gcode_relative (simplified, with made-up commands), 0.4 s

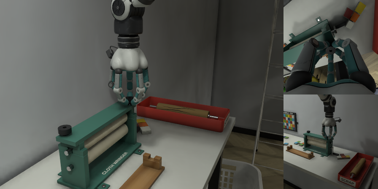R 679 -115 152, 0 0 -100, -99 -16 0, 23, tips 0 -19 145, 19 -6 145, 11 16 145, -12 16 145, -18 -6 146. Camera 327 531 409, 41 -85 -32, -90 -43 0

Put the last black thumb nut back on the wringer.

G91 G1 X0.1 Y0.0 Z0.4 A0.0 B0.0 C-7.4 S8.1
M100 (thumb) 0.0 -4.7 2.3
M100 (index) 8.2 -2.3 4.4
M100 (middle) 4.4 6.5 4.7
M100 (ring) -5.7 6.5 5.1
M100 (little) -8.2 -0.8 5.1
